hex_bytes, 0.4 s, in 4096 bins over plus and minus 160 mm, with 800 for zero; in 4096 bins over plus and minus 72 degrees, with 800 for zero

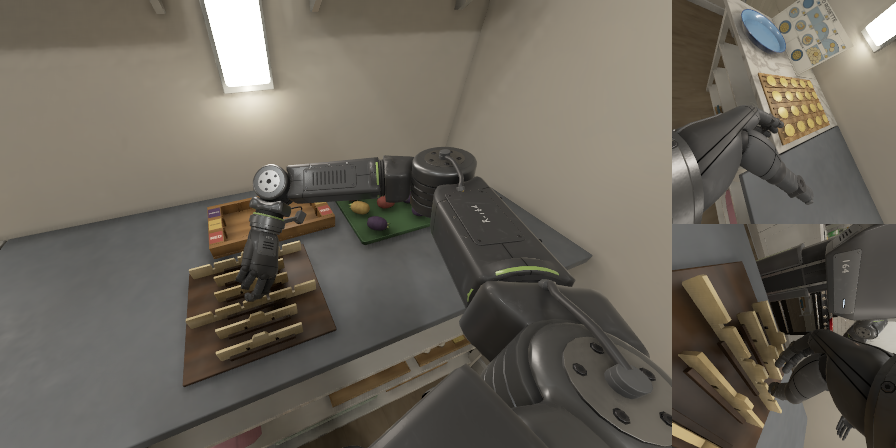R -163 421 284, -54 82 -20, 35 0 -94, 21, tips 13 23 105, 20 56 106, 5 56 105, -8 34 56, -18 33 50. L -708 302 -99, 19 25 95, 87 -50 -4, 81, tips 13 10 103, 18 -89 104, 3 -90 105, -11 -90 102, -24 -88 86. Base. Head -33 42. Camera 1358, 0 67 74, 100 0 0

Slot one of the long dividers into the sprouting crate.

8A28058DB800800800BFF800800800800800800800800800800800800800800800800800800800800800000800800800800800800800800800800800800800800800800800800800800
